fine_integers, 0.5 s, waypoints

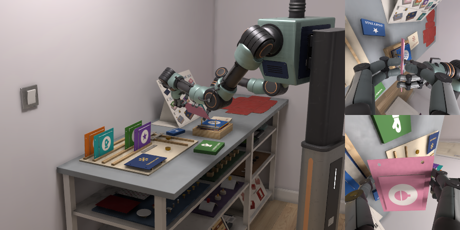R 594 -33 151, 6 70 -71, -13 71 69, 115, tips 0 -68 146, 12 63 146, -12 64 147. L 639 29 209, 21 -73 -65, -5 -67 74, 7, tips 0 13 129, 12 -11 131, -12 -11 130. Base. Camera -898 1633 741, 69 -68 -26, -70 -71 0
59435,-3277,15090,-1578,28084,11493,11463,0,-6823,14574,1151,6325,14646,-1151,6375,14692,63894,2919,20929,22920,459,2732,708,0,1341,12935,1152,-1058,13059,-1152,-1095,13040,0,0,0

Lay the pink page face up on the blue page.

59818,-6204,14344,3524,28991,9083,10008,0,-5713,14856,1152,5389,14802,-1151,5539,14844,61643,12602,21679,24268,-927,2357,2080,0,1889,12931,1152,-1797,13057,-1151,-1789,13039,-3,29,3
